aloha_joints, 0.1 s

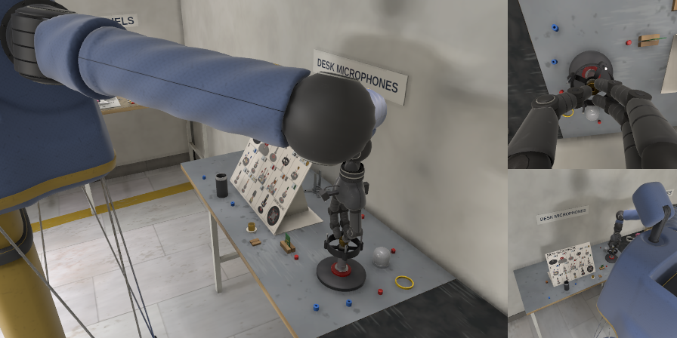R joints 78 70 -96 107 -73 -8 55, 637 -504 146, 1 4 -100, 33 94 4, 1, tips 0 -12 175, 15 12 178, -15 11 175. Torso joints 870. Base. Camera -54 -1106 797, 50 74 -45, 82 -57 -3
[1.367, 1.214, -1.682, 1.861, -1.268, -0.137, 0.965, 0.01, 0.000, -0.012, 0.175, 0.015, 0.012, 0.178, -0.015, 0.011, 0.175, 0.870, 0.000, 0.000, 0.000]

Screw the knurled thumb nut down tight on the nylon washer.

[1.351, 1.213, -1.680, 1.868, -1.261, -0.168, 1.416, 0.00, 0.000, -0.011, 0.175, 0.015, 0.010, 0.177, -0.015, 0.011, 0.177, 0.870, 0.000, 0.000, 0.000]
